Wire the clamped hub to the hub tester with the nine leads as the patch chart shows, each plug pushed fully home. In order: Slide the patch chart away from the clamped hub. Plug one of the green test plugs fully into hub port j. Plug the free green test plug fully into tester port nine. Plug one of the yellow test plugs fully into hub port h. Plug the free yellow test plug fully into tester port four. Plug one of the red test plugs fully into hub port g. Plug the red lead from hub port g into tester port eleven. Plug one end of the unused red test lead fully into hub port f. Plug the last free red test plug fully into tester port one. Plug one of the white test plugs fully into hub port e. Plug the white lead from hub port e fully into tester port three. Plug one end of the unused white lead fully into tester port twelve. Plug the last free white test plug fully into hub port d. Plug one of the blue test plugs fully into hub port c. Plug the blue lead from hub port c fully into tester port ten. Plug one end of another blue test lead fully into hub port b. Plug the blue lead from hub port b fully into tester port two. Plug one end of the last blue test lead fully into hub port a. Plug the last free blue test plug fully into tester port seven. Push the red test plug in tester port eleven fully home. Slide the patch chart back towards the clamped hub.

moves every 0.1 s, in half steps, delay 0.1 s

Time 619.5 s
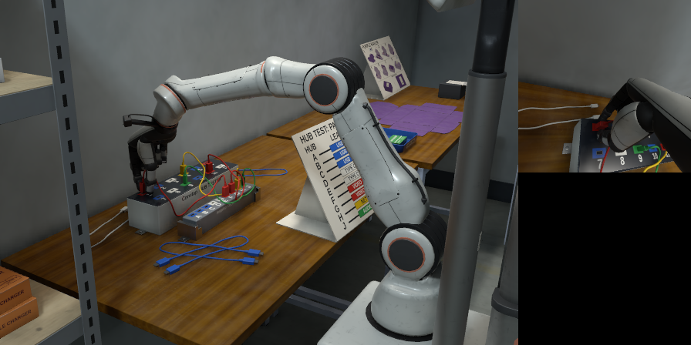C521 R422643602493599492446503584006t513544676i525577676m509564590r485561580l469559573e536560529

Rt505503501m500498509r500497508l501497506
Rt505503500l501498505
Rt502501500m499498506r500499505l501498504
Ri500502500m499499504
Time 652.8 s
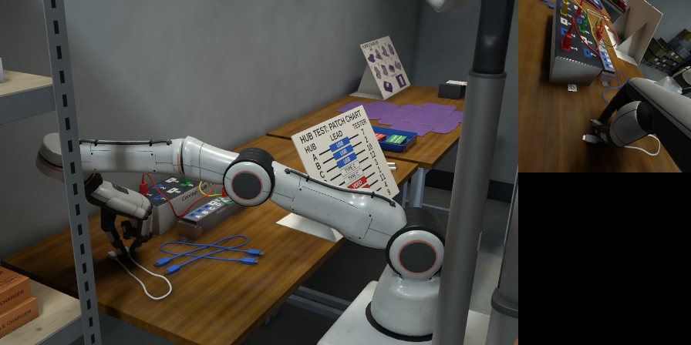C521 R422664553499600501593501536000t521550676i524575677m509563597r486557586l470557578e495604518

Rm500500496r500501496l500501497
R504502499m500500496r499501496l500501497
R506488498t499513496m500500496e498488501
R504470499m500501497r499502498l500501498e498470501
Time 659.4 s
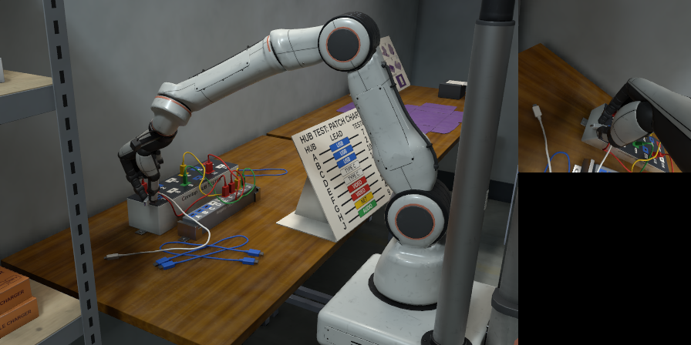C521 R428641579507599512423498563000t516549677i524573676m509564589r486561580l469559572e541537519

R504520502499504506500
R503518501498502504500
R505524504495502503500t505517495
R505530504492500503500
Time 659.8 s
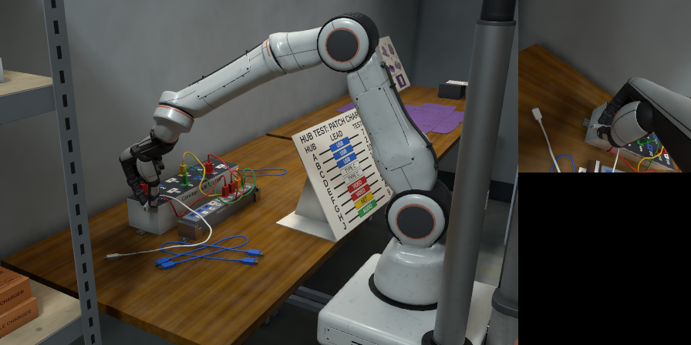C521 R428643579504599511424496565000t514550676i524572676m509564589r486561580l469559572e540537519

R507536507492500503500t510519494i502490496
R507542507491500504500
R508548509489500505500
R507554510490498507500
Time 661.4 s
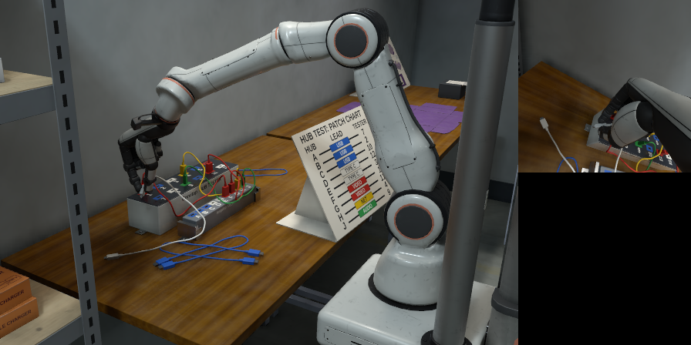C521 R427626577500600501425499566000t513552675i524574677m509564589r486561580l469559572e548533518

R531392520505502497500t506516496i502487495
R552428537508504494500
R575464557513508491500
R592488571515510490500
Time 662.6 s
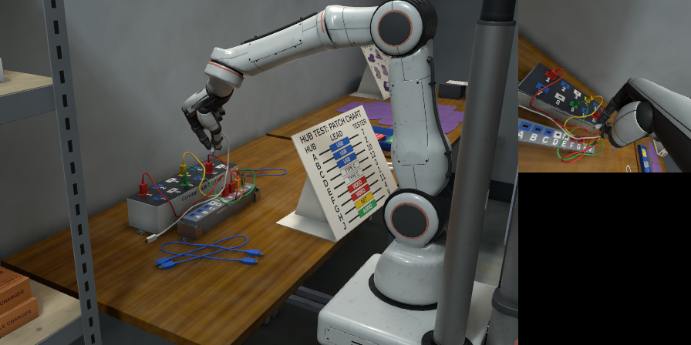C521 R469621609523590537433487573000t512553675i525574677m509564589r486561580l469559572e561529514

R508604504526500485500
R507586503518500490500
R504560499t505514496
R503532498
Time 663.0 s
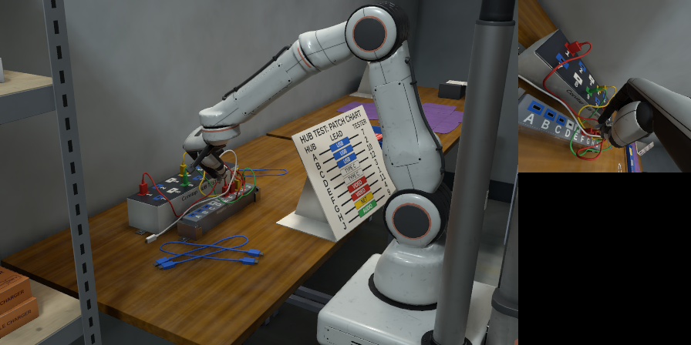C521 R470641611531581549432483571000t512553675i525574677m509564589r486561580l469559572e551533519

R502512499
hold
R502498499
hold
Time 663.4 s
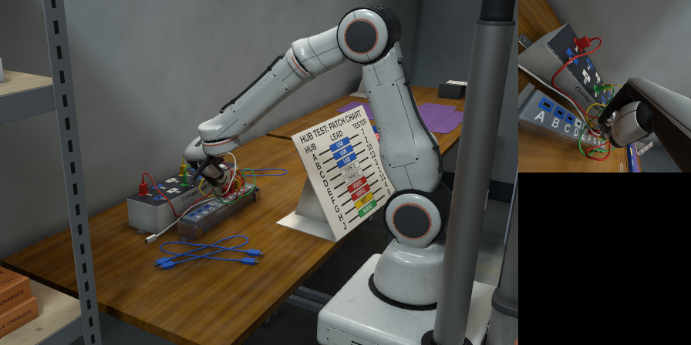C521 R471644611531581549432483571000t511553675i525574677m509564589r486561580l469559572e550533519

R501498497t505511497i501489496
R498498494t505510497i501491496
R497498492t505509498i500492497
R497498492t506509498
R497498492t506508498i501493497
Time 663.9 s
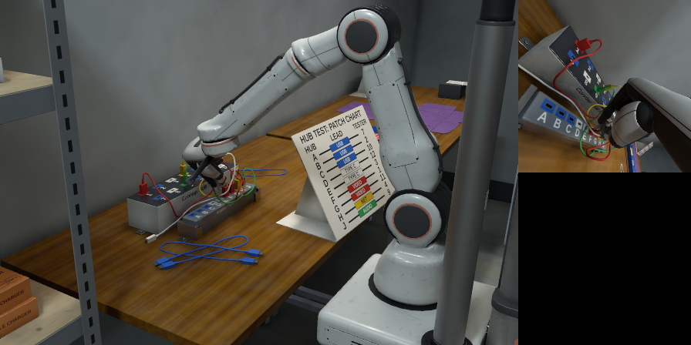C521 R470644609531581550431483571000t511553675i524574677m509564589r486561580l469559572e550533519

R499500491
Ri501493497
Ri501494498
hold
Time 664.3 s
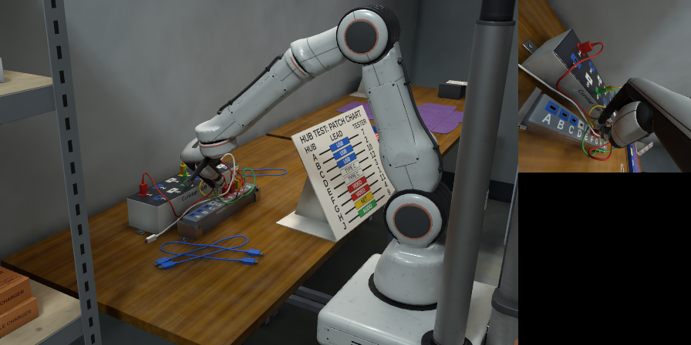C521 R469644608531581550431483571000t511552675i524574677m509564589r486561580l469559572e550533518

Rt506508499i501494498
hold
R499498498t506506499i500495498
Rt506505499i500496499
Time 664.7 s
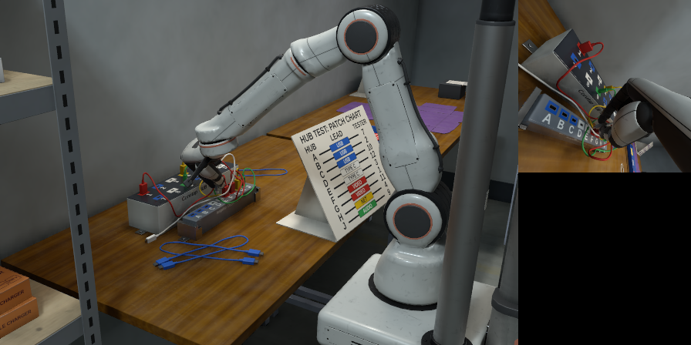C521 R469644608531581549431483571000t512552676i525574677m509564589r486561580l469559572e550533518

R499498496i500497499
R499500496t506505499i500497499m500500501
R499500496i500497499r500500501l501500501
R501502497t505505499i500497499m500500502l501500502
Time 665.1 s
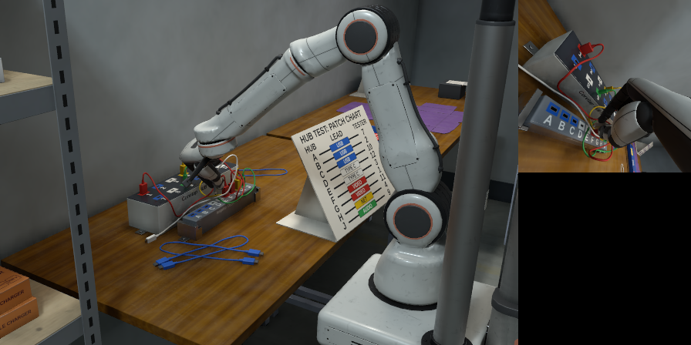C521 R468644607531581549432483571000t514551676i524576677m509564589r486561580l469559572e549533518

R501502497i500497499m500500502r500499502
Rt504504499l501499502
Rm500499502
Rr500500501
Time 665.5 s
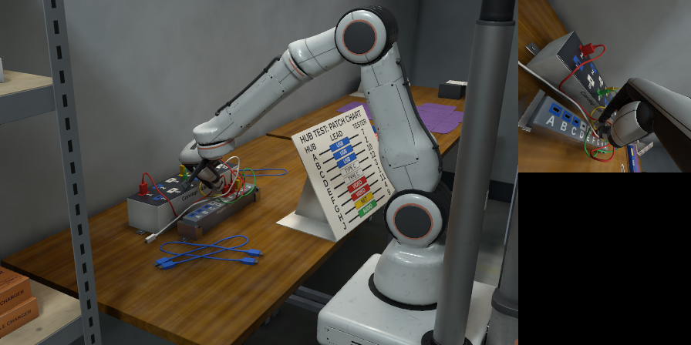C521 R468645607531581549431483571000t516551676i523577678m509564592r486560582l469558574e549533518

hold
Rm500500501
hold
R502502496504494495500t501508498i501492497
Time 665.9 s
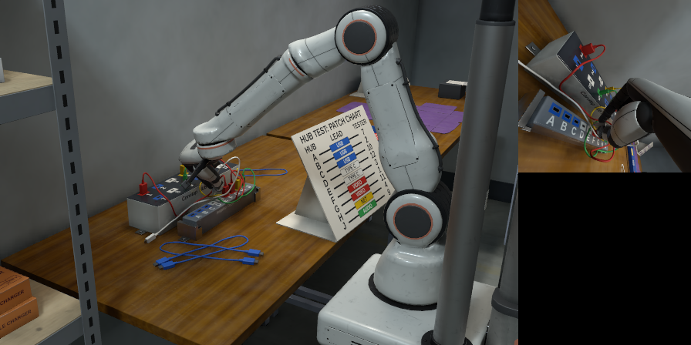C521 R468645607531581549431483571000t516551676i523577678m509563593r486560583l470558575e549533518

R504504488509484492500t500511497i502489496m500501499r499500499l500500499
R506506484512478489500i502489496m500501497r499501498l500501498
R507506486512476489500t501511497i502489496r500501497
R505510489512482489500m500500497
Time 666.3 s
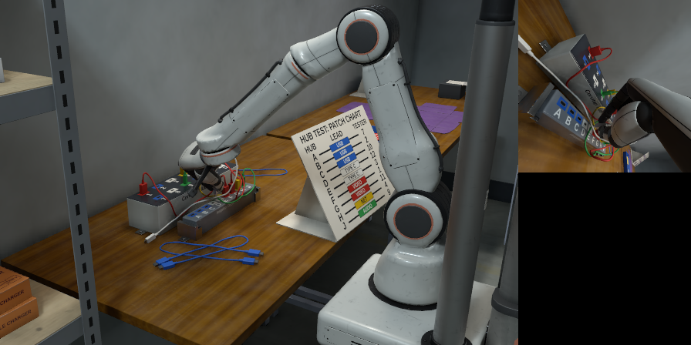C521 R468646605530575559422484561000t514552676i524575677m509564591r485560581l469559574e550533517

R504514492510492490500
R502516496510498493500
R503512501509500496500
R504508502507500495500
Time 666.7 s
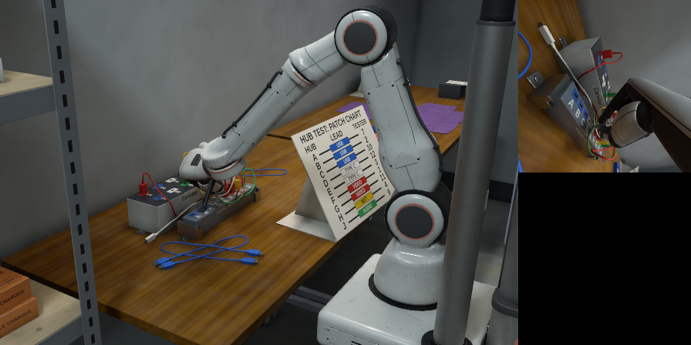C521 R469648604530568566418484554000t513552675i524575677m509564589r486561580l469559573e547534517

R506504505
R506500508503500498500
R506500513
R507500514502500499500
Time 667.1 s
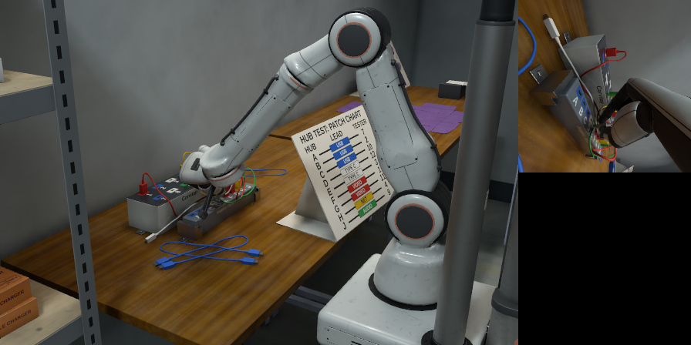C521 R469649606532565568417484554000t513552675i524575677m509564589r486561580l469559573e545535518

R507500514502500499500
R507500514504500499500
R507500514
R504496509497500502500
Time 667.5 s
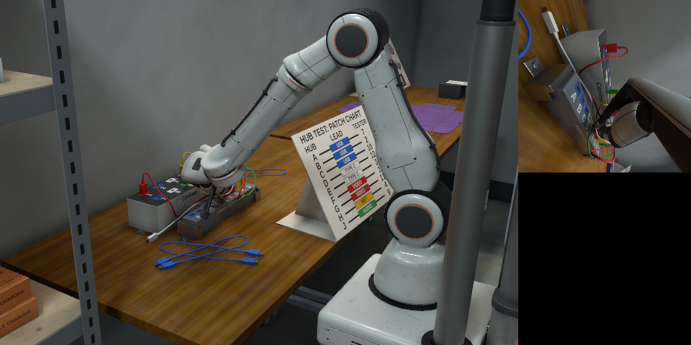C521 R471649609533564570417484554000t512552675i524575677m509564589r486561580l469559573e545535519

R502490503487500509500
R503484501480500514500
R506486501476500514500
R503490501480500514500
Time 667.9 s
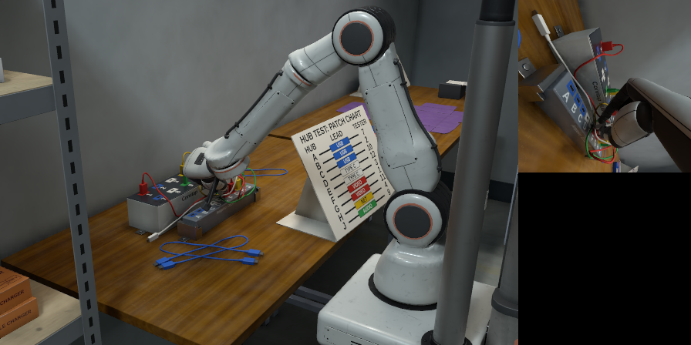C521 R471648609528573562418484555000t512552675i524574677m509564589r486561580l469559573e551533519

hold
hold
R502498499
hold
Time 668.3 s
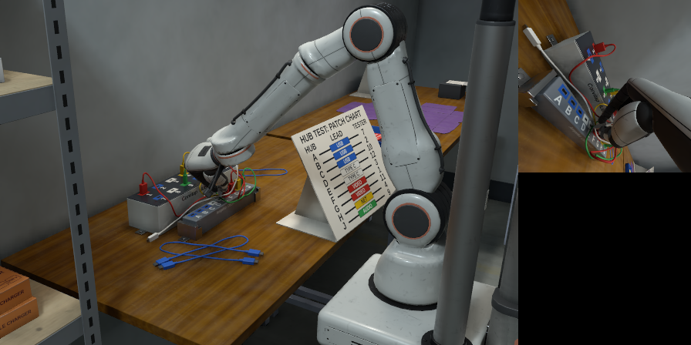C521 R471648609525578558419484556000t512552675i524574677m509564589r486561580l469559573e553532518

R506498498t505509498i501493497r499501499l500501499
R509496496t505507499i501494498
R512496497i500495498
R513498498t505506499i500496499
R513500498
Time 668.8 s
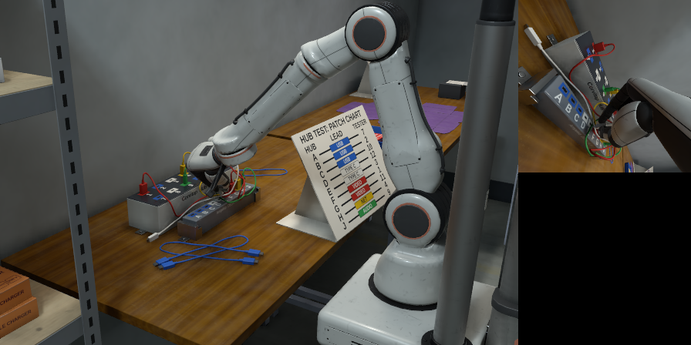C521 R472647608525578558419484556000t514552676i524575677m509564589r485561579l468560572e554532518

R512498499t505506499l501499501
R509498499t504505499m500500501r500499501
R507500500i501496499
Rm500500502l501499501
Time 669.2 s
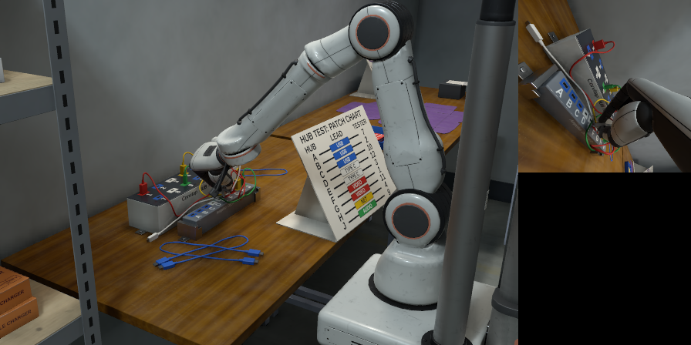C521 R474647608525578558419484556000t515551676i523576678m509564590r485561580l469559573e555531517

Ri501496498r500500501
hold
Rl501500501
Rm500499501
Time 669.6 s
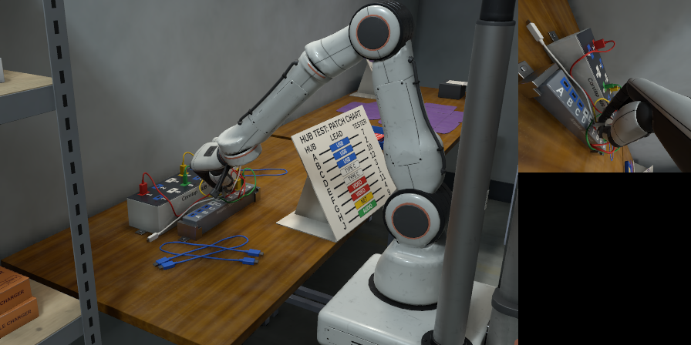C521 R474647608525578558419484556000t516551676i524576677m509564591r486560581l469558574e555531517

R504500502
R507500507t503505499
R507504510
R505506507
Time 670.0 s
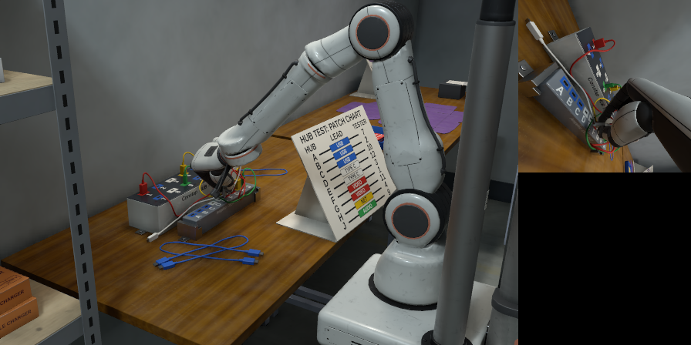C521 R475648609525578558419484556000t516551676i524576677m509563592r486560582l469558574e555531518

R501506502
R498504497
R494502492
R492500488
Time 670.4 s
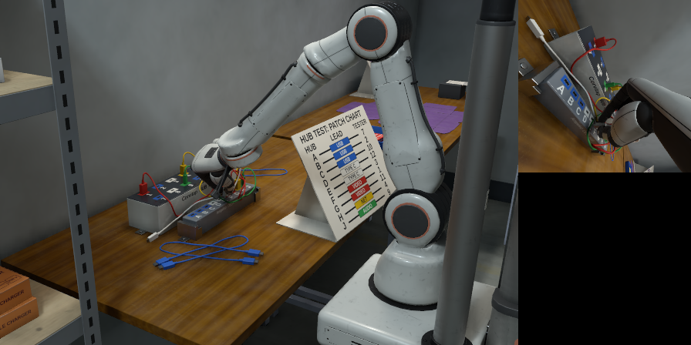C521 R474649609525578558419484556000t516551676i524576677m509563592r486560582l469558574e554532518

R489500488
R488500486
R487498485
R487496485
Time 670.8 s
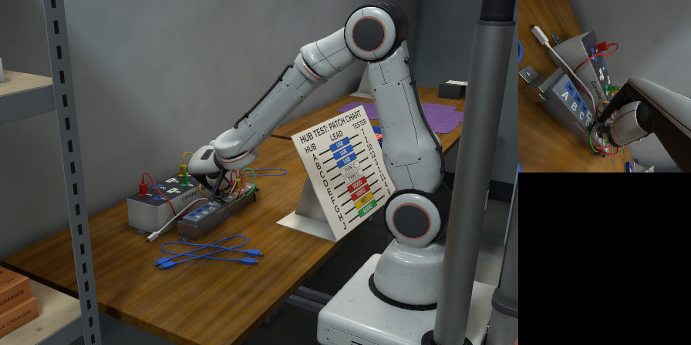C521 R472649606525578558419484556000t517551676i524576677m509563592r486560582l469558574e553532518

R488498486
R490498485t505506498i500497499r500500501
R495494493
R502490503
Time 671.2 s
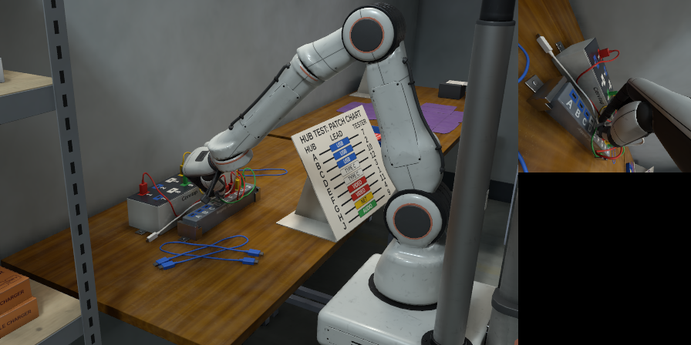C521 R469649603525578558419484556000t518551676i524577677m509563592r486560582l469558574e552532517

R509488513
R511488517
R508492512
R505496504
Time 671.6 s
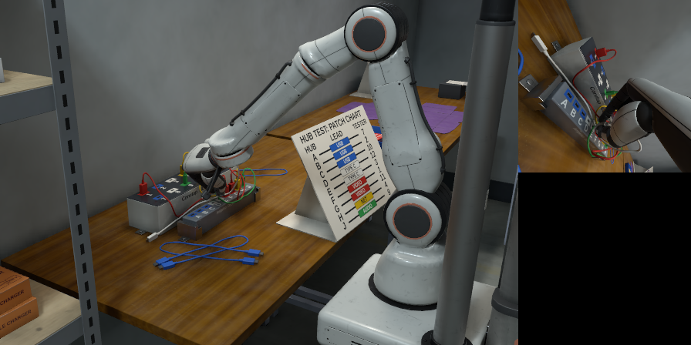C521 R470647606525578558419484556000t520551676i523577677m509563592r486560583l469558574e553532517

R503498501
hold
hold
hold
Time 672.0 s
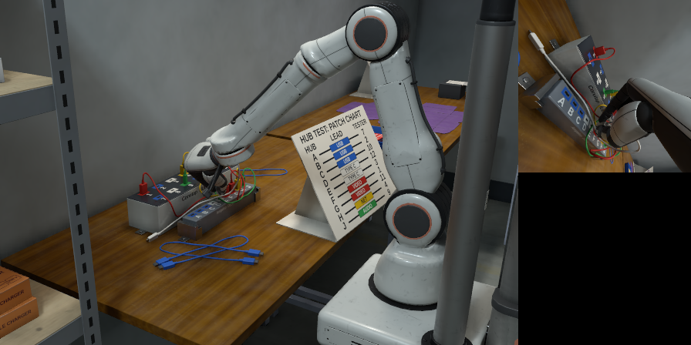C521 R470647606525578558419484556000t520551676i523577677m509563592r486560583l469558574e554532517

hold
hold
hold
hold
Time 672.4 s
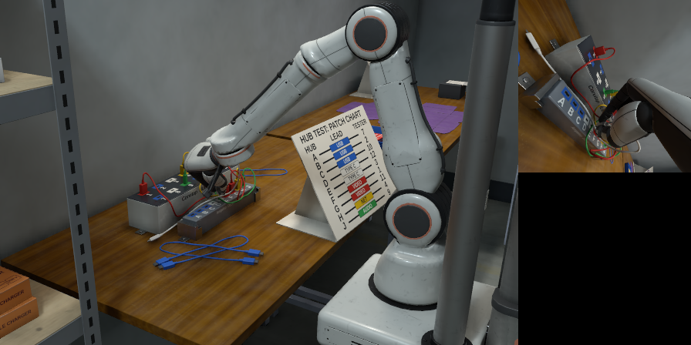C521 R470647606525578558419484556000t520551676i523577677m509563592r486560583l469558574e554532517

hold
hold
hold
hold
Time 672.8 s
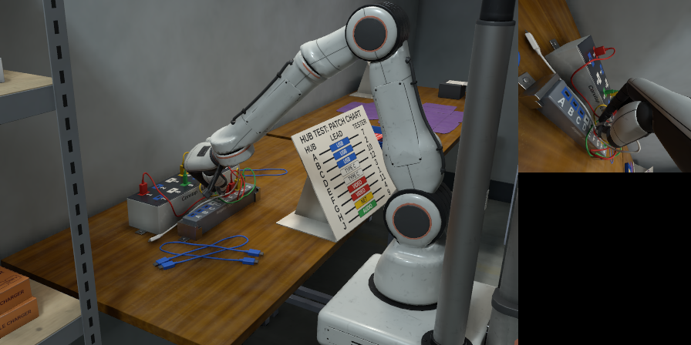C521 R470647606525578558419484556000t520551676i523577677m509563592r486560583l469558574e554532517

R508496504487502502500t502507498i501494498m500500501l500500501
R514494510475504505500t502512497i502490497
R516492513471504510500t502515496i502487496m500501499r500500498l500500499
R517492510469504511500m500501497
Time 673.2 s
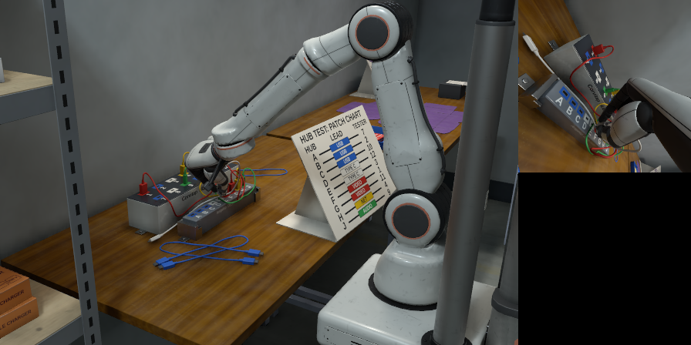C521 R472647607524585548420489559000t519552676i524577678m509563593r486560583l469558575e557531517

R516494509472502512500t504515496r500501497l501501498
R511496509476502511500i502486495m500500498
R512500507479502512500l500501499
R512502507480500514500
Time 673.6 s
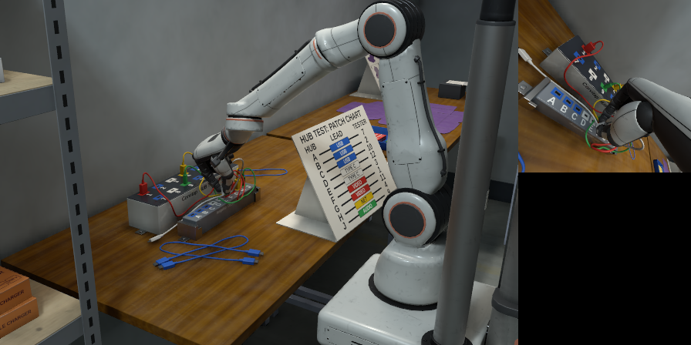C521 R474647608517594530422495562000t519552676i524577678m509564590r486561580l469559573e560530518

R512502507482500512500
R509504506485500510500
R503504501488500508500
R499504496492500506500
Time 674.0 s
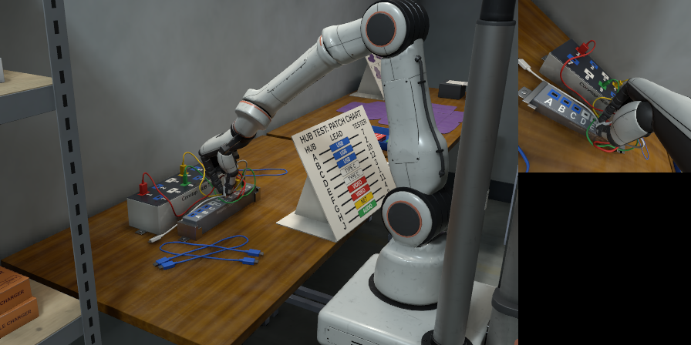C521 R476648609509598518422496563000t519552676i524576678m509564590r486561580l468560572e562530520

R496502491495500503500
R494500487
R492498484
R489498481
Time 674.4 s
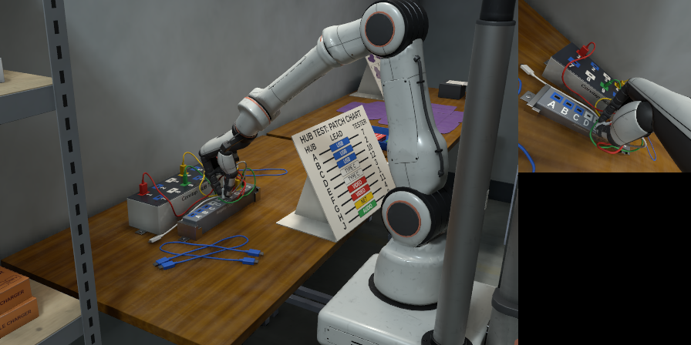C521 R474648607507599515422496563000t519552676i524576678m509564590r486561580l468560572e562530520

R489500481
R489500483
R488500482
R488498482
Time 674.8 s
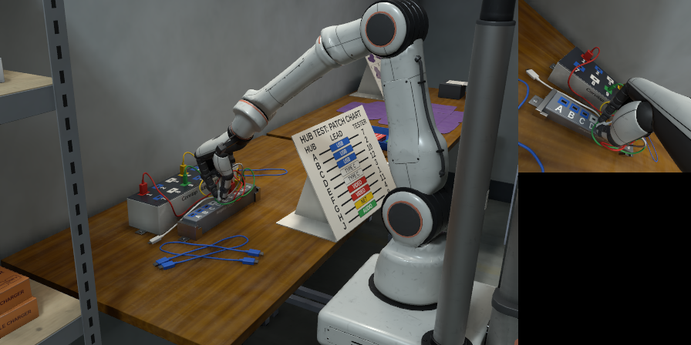C521 R471648603507599515422496563000t519552676i524576678m509564590r486561580l468560572e561530519

R489498481
R489498483
R493496490503500498500
R497492499508500494500
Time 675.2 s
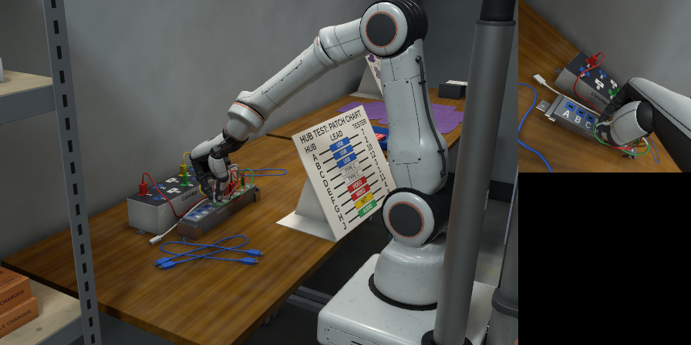C521 R469648600508598516422496563000t519552676i524576678m509564590r486561580l468560572e561530518

R495488503
R491484504
hold
R500496500
